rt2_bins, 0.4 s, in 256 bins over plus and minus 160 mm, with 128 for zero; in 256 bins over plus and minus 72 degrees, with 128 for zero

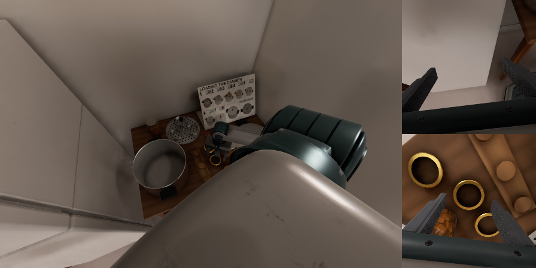R 316 -387 828, 0 0 -100, 90 43 0, 87. L 315 373 920, 61 -27 -74, -40 -92 0, 128. Base. Head -44 56. Camera 102 -51 1635, 40 -39 -83, -70 -71 0

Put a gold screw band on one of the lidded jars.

0 127 128 107 128 128 128 82 128 128 128 128 128 128 0 128 128 128 128 128
